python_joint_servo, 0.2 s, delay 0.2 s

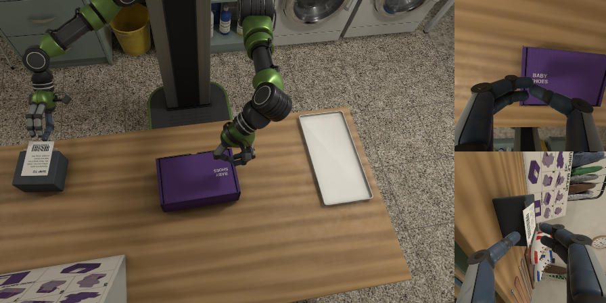R joints 61 -13 91 37 -58 -69, 421 -485 86, 98 -11 -19, 19 -3 98, 32, tips 0 -25 145, 12 24 147, -12 24 146. L joints -5 17 83 43 -83 93, 626 85 155, 24 -8 -97, 0 -100 8, 0, tips 0 7 129, 12 -5 130, -12 -9 130. Torso joints 803. Base. Camera 973 -38 1010, -41 12 -91, 16 98 6
right.servo_j([1.060, -0.233, 1.580, 0.654, -1.011, -1.203])
right.gripper.move(0.032)
right.move_thumb(0.000, -0.025, 0.145)
right.move_index(0.012, 0.024, 0.147)
right.move_middle(-0.012, 0.024, 0.146)
left.servo_j([-0.095, 0.305, 1.457, 0.756, -1.453, 1.616])
left.gripper.move(0.000)
left.move_thumb(0.000, 0.007, 0.129)
left.move_index(0.012, -0.005, 0.130)
left.move_middle(-0.012, -0.009, 0.130)
torso.move(0.803)
base.move(0.000, 0.000, 0.000)

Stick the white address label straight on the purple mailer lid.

right.servo_j([1.005, -0.191, 1.509, 0.670, -0.950, -1.188])
right.move_thumb(0.000, -0.026, 0.145)
left.servo_j([-0.095, 0.305, 1.458, 0.756, -1.453, 1.616])
left.move_thumb(0.000, -0.004, 0.122)
left.move_index(0.012, 0.003, 0.126)
left.move_middle(-0.012, -0.001, 0.126)
